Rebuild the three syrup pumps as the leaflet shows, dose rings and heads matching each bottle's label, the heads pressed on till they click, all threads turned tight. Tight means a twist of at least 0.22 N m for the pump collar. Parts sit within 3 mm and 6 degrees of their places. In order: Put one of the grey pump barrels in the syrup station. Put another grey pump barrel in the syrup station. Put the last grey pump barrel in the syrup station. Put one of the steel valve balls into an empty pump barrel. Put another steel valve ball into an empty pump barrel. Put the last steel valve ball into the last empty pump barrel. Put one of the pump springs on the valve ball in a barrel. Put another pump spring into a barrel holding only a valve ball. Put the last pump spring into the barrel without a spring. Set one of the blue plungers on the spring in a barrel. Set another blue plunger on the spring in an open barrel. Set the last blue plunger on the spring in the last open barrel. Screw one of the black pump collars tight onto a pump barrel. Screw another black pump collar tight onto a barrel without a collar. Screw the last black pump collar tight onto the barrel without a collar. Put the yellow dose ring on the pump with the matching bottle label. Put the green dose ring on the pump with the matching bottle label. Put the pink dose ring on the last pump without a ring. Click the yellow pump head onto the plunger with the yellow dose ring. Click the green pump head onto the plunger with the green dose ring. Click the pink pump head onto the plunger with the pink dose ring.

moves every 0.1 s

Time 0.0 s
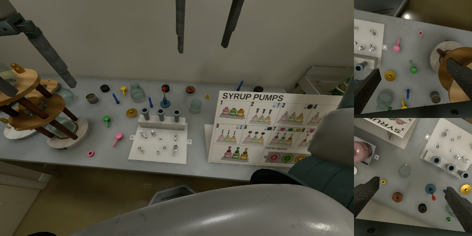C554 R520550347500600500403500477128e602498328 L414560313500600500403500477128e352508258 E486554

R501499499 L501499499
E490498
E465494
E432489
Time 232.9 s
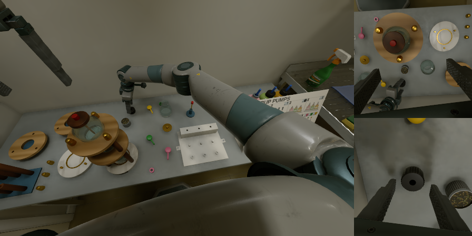C556 R423668382476597499506500400066e511579343 L413559311500600500403500475128e352507254 E485555

R501520500
R501515499
R502509499
hold
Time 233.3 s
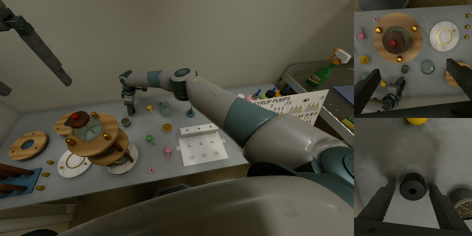C556 R423674382476597499506500400066e509583341 L413559311500600500403500475128e352507254 E485555

hold
hold
R501498498500500500474
hold
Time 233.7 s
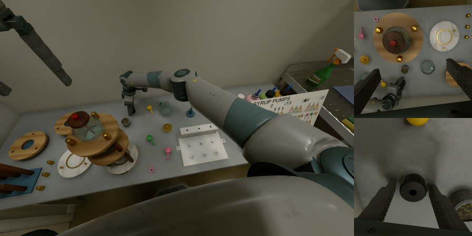C556 R423675382476597499506500400065e509583341 L413559311500600500403500475128e352507254 E485555

hold
hold
R502499499
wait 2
R506485496500495500500
R513471493500489500500
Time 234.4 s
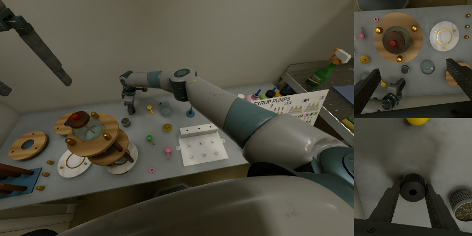C556 R423674381476597498507500400047e510583341 L413559311500600500403500475128e352507254 E485555

R528461488500479501500
R543460481499471501500
R555462477499465500500
R560465474499463500500
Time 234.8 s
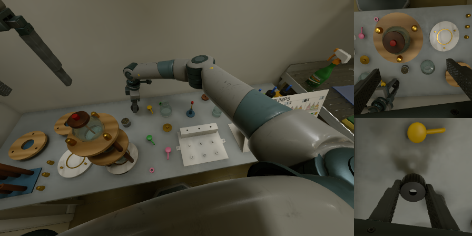C556 R435661377477597492535501406047e527574350 L413559311500600500403500475128e352507254 E485555

R562467473499462499500
R563468473499462499500
R564469475499462499500e550478510
R565470478499462500500
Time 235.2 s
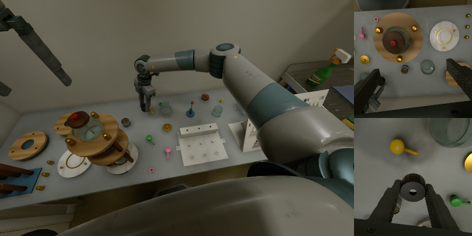C556 R455651368483597484572501431047e547567355 L413559311500600500403500475128e351507254 E485555

R567473481499462500500
R569475485499462499500
R571477491499462499500
R571479497499462499500
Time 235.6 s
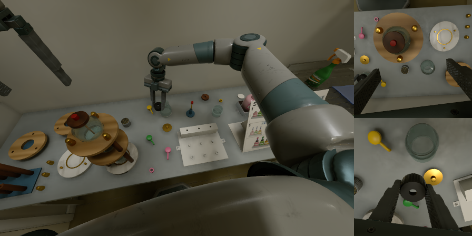C556 R477642363492597478595501468047e564561356 L412559311500600500403500475128e351507254 E485555

R572482502499463499500
R573484507499463499500
R573485510499462499500
R572486512499462500500
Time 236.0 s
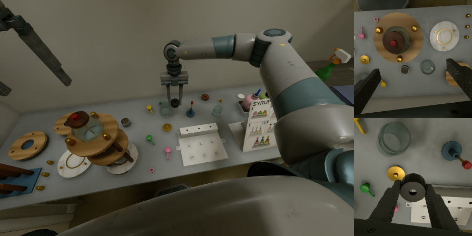C556 R502636364503597476599500511047e580557354 L412559311500600500403500475128e351507254 E485555

R572487513500462500500
R572487514500463500500e542489488
R571487514500463499500e541489486
R571487514500463499500e541489484
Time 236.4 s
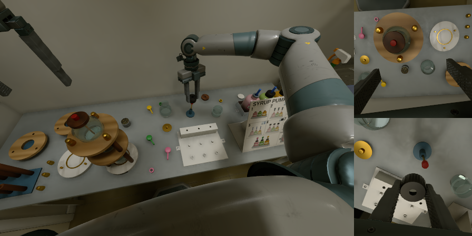C556 R523633369511597479588501548047e595554350 L412560311500600500403500475128e351507254 E485555

R571487514500463499500e541490482
R570487515500463499500e543490479
R570487515500463499500e541492478
R569486515500462499500e542492475
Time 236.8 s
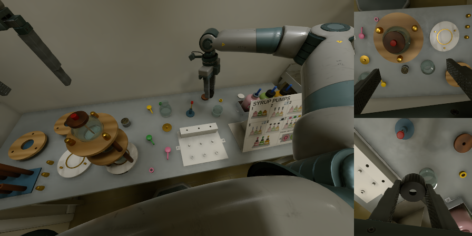C556 R549628374520597487554500584047e610550342 L412559311500600500403500475128e351507254 E485555

R570487515500462499500e543493472
R569487515500462500500
R568487515500463500500
R568487515500463499500
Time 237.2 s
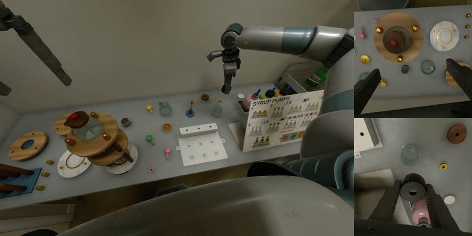C556 R573624380523597497513500599047e626548332 L412559311500600500403500475128e351507254 E485555

R568487515500463499500
R568487515500463499500
R567486515501462499500
R567486515501462499500
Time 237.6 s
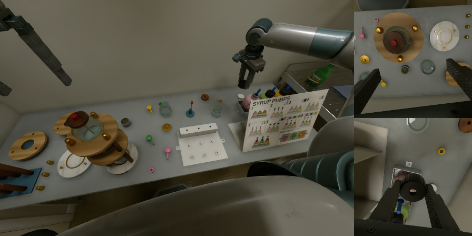C556 R596620385522597507469500595047e639548318 L412559311500600500403500475128e351508254 E485555

R566488514501463499500
R564491513500465499500e524501465
R557496512500468499500
R548501511500472499500
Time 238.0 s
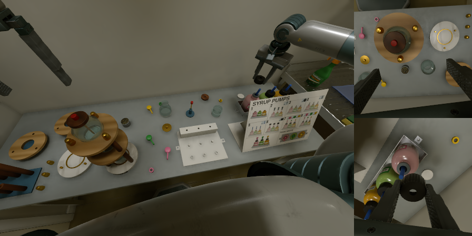C555 R618617390518597516433500575047e648549305 L412559311500600500403500475128e350508255 E485555

R532510507501479500500
R518516503501487500500
R507514500
R502508499500497499500
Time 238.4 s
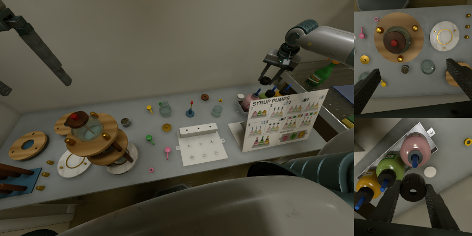C556 R627622392514597519420499560047e651551301 L412559311500600500403500475128e350508255 E485555

hold
hold
hold
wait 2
R498498498
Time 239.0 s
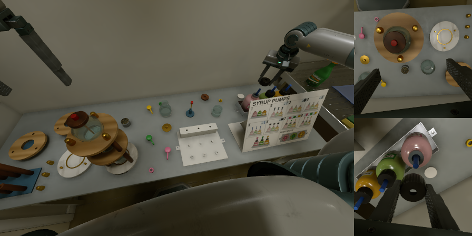C556 R627622392514597519420500560047e651551301 L412559311500600500403500475128e350508255 E485555

R497498498
hold
hold
hold
R495507493
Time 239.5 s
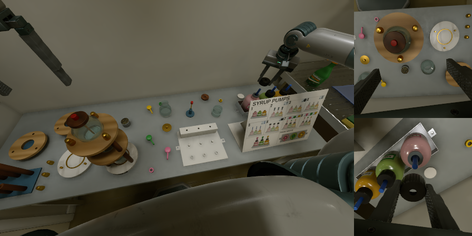C556 R626622392514597519420500560047e651551301 L412559311500600500403500475128e350508255 E485555

R492516487
R491521484
R491521485
R493517490
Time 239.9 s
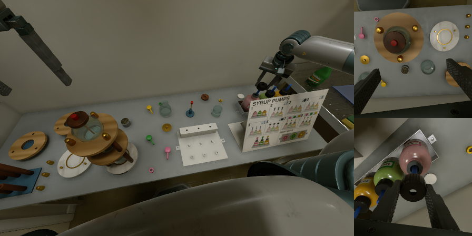C556 R624629388515597520420500560047e652553299 L412559311500600500403500475128e350508255 E485555

R495515493
R497512496
R499509497
R499505498
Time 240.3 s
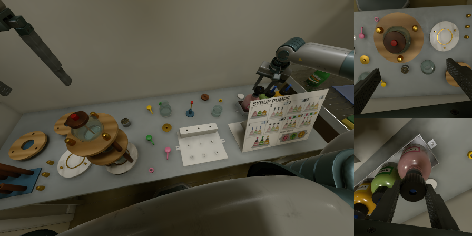C556 R623633387515597519420500560047e652554299 L412559311500600500403500475128e350508255 E485555

hold
R500500499
hold
hold
hold
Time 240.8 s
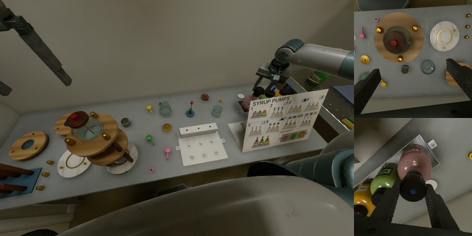C556 R623635387514597519420500560047e652554299 L412559311500600500403500475128e350508255 E485555

R499504499
R498509499
R499511499
R499510499
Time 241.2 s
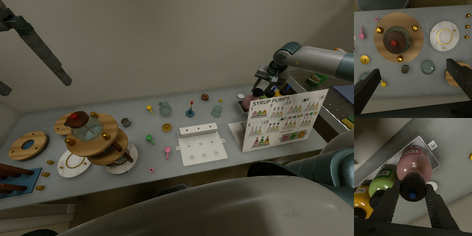C556 R623638387515597519420500560047e652554299 L412559311500600500403500475128e350508255 E485555

R500508499
R499507500
R499505500
R499505500
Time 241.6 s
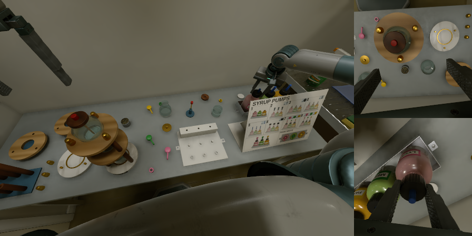C556 R623640387515597519420500560047e651555300 L412559311500600500403500475128e350508255 E485555

R499505499
R499505499
R499504498
hold
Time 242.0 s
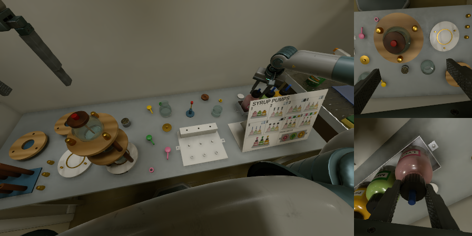C555 R623641387515597520420500560047e651555301 L412559311500600500403500475128e351508255 E485555

hold
R500502498
R500500498
hold
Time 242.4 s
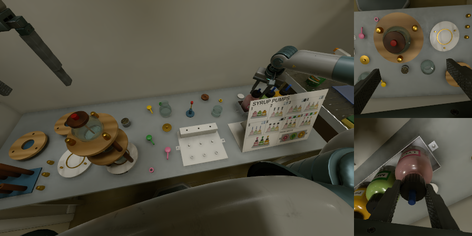C555 R623641387515597519420500560047e651555301 L412559311500600500403500475128e351508255 E485555

R499500499
hold
R499500498
hold
hold
R500500498
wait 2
R500500499
R500502499
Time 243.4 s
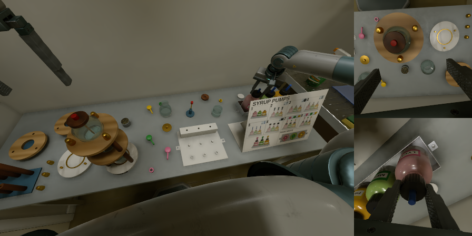C555 R623641387514597520420500560047e651555300 L412559311500600500403500475128e351508255 E485555

R499504499
hold
hold
hold
